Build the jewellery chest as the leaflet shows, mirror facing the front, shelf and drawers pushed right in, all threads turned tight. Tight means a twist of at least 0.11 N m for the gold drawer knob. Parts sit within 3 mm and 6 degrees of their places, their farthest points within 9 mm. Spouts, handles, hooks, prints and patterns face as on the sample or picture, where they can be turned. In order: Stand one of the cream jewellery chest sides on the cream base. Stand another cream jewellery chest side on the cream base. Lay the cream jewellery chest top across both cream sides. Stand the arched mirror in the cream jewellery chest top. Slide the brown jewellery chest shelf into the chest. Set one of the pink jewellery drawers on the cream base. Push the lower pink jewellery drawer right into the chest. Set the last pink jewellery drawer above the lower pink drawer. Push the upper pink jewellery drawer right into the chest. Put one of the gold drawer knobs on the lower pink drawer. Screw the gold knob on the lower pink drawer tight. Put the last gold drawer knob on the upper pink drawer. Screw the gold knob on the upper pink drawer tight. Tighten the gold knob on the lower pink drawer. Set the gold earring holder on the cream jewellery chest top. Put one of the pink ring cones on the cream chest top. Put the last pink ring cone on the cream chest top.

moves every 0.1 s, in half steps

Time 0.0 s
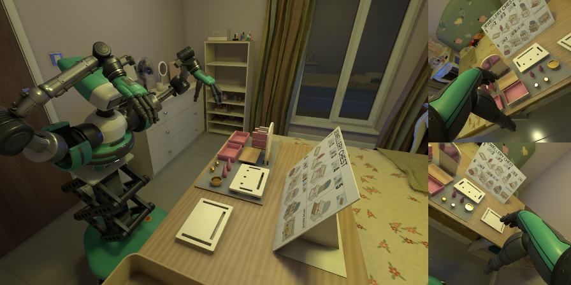C527 R435559419500600500592500461096t515488623i521606624m504606625r487607622l472604602e367549367 L490566486500600500408500539096t515512623i521394624m504394625r487393622l472396602e448563565

hold
R498496501 L498496499
R498488501e507498498 L498488501e505498497
R498478501e511492499 L496476501e507494496
R496468501501500498500e509480498 L495466503e504482495
R495462503e504472501 L498462501501500498500e501472496
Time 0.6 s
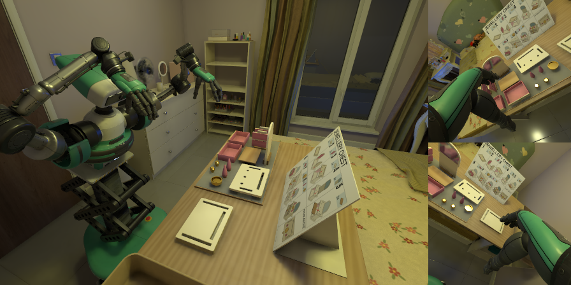C527 R435555419500600500592500461096t515488623i521606624m504606625r487607622l472604602e369547367 L489562486500600500408500539096t515512623i521394624m504394625r487393622l472396602e449561564

R495454503e503462505 L498452501e497464495
R498448501498500499500e504460507 L498448501e498462491
R500446500e502458507 L500446500e498460491
R500448500e498456508 L500448500e496458493
R500456500e495458505 L500456500e492460498
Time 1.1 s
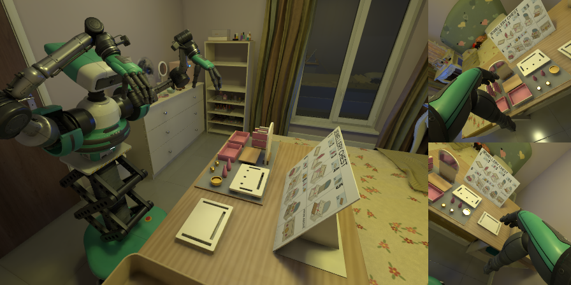C527 R434541419501600499592499461096t515488623i521606624m504606625r487607622l472604602e369537369 L489548486501600500408501539096t515512623i521394624m504394625r487393622l472396602e448551562

R500460500e493460504 L498460499e492460500
R500460500e495460505 L500458500e492462498
R500460500e495460505 L500460500e494462498
R500454500e494458507 L500456500e493460496
R500458500e495460505 L500458500e494462498
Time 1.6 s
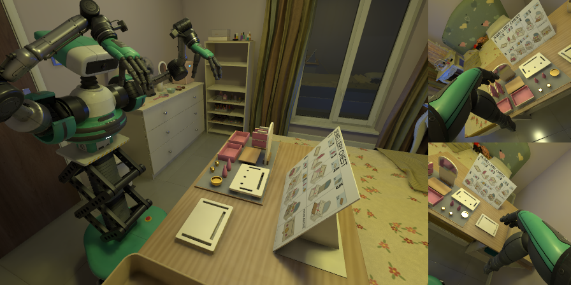C527 R434530419501600499592499461096t515488623i521606624m504606625r487607622l472604602e368526370 L489537486501600500408500539096t515512623i521394624m504394625r487393622l472396602e447540561

R500458500e495460505 L500458500e495462496
R500458500e493458504 L500458500e492460498
R500460500e493460504 L500460500e492460498
R500462500e495462505 L500462500e495464496
R500460500e496462505 L502462499e495464496
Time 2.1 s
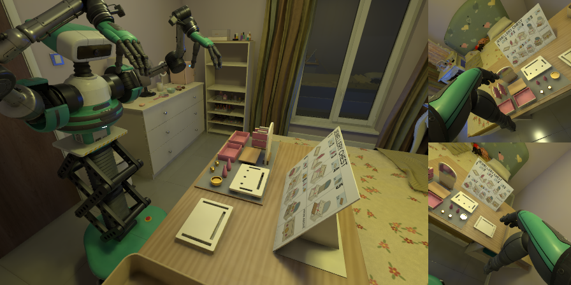C527 R434521419501600499592499461096t515488623i521606624m504606625r487607622l472604602e366516372 L489528486501600500408500539096t515512623i521394624m504394625r487393622l472396602e445531560

R501460498e497462503 L502460501e495464496
R501454498e496458505 L500454500e495460495
R502456501e496458505 L500456500e495460495
R500458500e498460506 L500458500e495462495
R500462500e497462503 L500462500e497464495
